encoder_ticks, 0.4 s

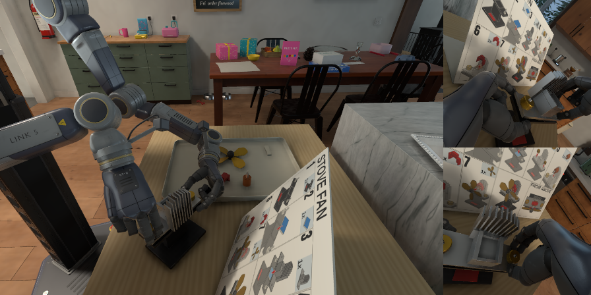R joints 7 40 -59 80 -3 -95 78, 539 -57 113, 0 0 -100, 86 -51 0, 25, tips 14 27 124, 24 68 126, 6 67 126, -10 40 61, -22 40 55. L joints 12 30 -4 35 92 -72 -30, 561 60 83, -19 -97 -17, -98 20 0, 28, tips 16 -19 124, 16 -79 125, 7 -45 63, -10 -43 56, -22 -42 51. Torso joints 663. Base. Camera 801 -249 497, -37 74 -56, 90 45 -1
2129,2504,1376,2957,2019,972,2933,25,14,27,124,24,68,126,6,67,126,-10,40,61,-22,40,55,2183,2392,2007,2444,3093,1232,1708,28,16,-19,124,16,-79,125,7,-45,63,-10,-43,56,-22,-42,51,663,0,0,2048

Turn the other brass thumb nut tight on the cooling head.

2100,2513,1396,2934,2012,941,2979,1,16,45,120,23,57,123,6,57,123,-10,40,64,-21,39,57,2183,2391,2006,2449,3091,1232,1713,13,21,-53,113,19,-45,115,7,-44,63,-11,-43,56,-21,-42,51,662,0,0,2048
